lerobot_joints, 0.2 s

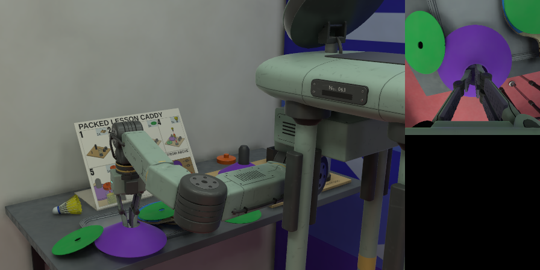R joints -105 93 79 115 83 95 5, 536 320 83, 5 0 -100, -28 -96 -2, 10. Torso joints 607. Base. Camera -532 885 643, 77 -59 -26, -61 -80 0
{"j1.pos": -104.8, "j2.pos": 93.2, "j3.pos": 79.3, "j4.pos": 115.4, "j5.pos": 83.2, "j6.pos": 95.3, "j7.pos": 4.7, "grip.pos": 9, "t1.pos": 606.6, "forward.pos": 0.0, "left.pos": 0.0, "turn_left.pos": 0.0}

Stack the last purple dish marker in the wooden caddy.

{"j1.pos": -106.9, "j2.pos": 94.5, "j3.pos": 77.0, "j4.pos": 115.7, "j5.pos": 80.8, "j6.pos": 97.0, "j7.pos": 6.1, "grip.pos": 9, "t1.pos": 606.7, "forward.pos": -0.1, "left.pos": -0.1, "turn_left.pos": 0.0}
